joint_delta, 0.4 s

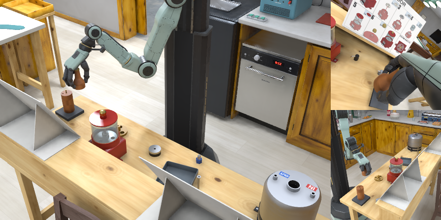R joints 51 16 123 14 -104 -15, 454 -351 223, 0 1 -100, 88 -47 0, 50, tips 20 21 148, 31 91 150, 8 91 150, -13 52 68. Torso joints 666. Base. Camera 1813 731 1237, -75 -34 -58, -41 91 -1

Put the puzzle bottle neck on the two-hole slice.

R576547358535581418485t501520496i499489498m500489497r500500500 B500500500
